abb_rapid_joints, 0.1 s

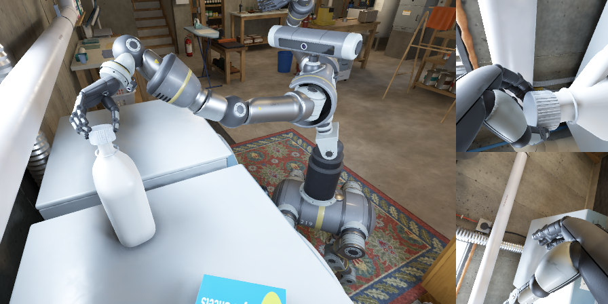R joints 135 51 -29 123 -84 90 -22, 394 -113 503, 31 95 3, 88 -27 -40, 81, tips 13 -10 103, 18 89 104, 3 90 105, -11 90 102, -24 88 86. L joints 120 56 -36 43 -9 -91 -17, 533 757 306, -51 52 -68, -67 -74 -6, 42, tips 10 -14 104, 18 -69 105, 4 -68 105, -10 -61 102, -23 -62 92. Torso joints 190. Camera 108 1087 563, 31 -76 -57, -93 -36 -2
T_ROB_R: MoveAbsJ [135.5,51.3,-28.9,123.2,-84.5,89.8,-21.7], vmax, fine, tool0;
T_ROB_R: g_MoveTo 80.6;
T_ROB_R: Set_thumb [12.5,-10.3,103.3];
T_ROB_R: Set_index [17.8,89.0,104.3];
T_ROB_R: Set_middle [3.3,89.6,105.3];
T_ROB_R: Set_ring [-10.6,89.9,102.2];
T_ROB_R: Set_little [-23.7,87.8,85.8];
T_ROB_L: MoveAbsJ [119.7,55.7,-36.4,43.0,-8.7,-91.0,-17.5], vmax, fine, tool0;
T_ROB_L: g_MoveTo 41.7;
T_ROB_L: Set_thumb [9.9,-14.1,104.1];
T_ROB_L: Set_index [17.8,-68.7,105.5];
T_ROB_L: Set_middle [3.6,-68.0,105.4];
T_ROB_L: Set_ring [-10.3,-60.8,102.0];
T_ROB_L: Set_little [-22.9,-62.0,91.8];
Set_torso [189.6];

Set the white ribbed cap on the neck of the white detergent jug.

T_ROB_R: MoveAbsJ [135.6,51.1,-29.0,123.2,-84.5,89.9,-21.6], vmax, fine, tool0;
T_ROB_L: MoveAbsJ [119.7,55.7,-36.4,42.6,-8.5,-91.0,-17.5], vmax, fine, tool0;
T_ROB_L: g_MoveTo 26.7;
T_ROB_L: Set_thumb [14.7,-46.1,94.1];
T_ROB_L: Set_index [16.8,-47.9,101.5];
T_ROB_L: Set_middle [3.9,-55.3,102.8];
T_ROB_L: Set_ring [-10.2,-60.6,102.1];
T_ROB_L: Set_little [-23.0,-61.9,91.8];
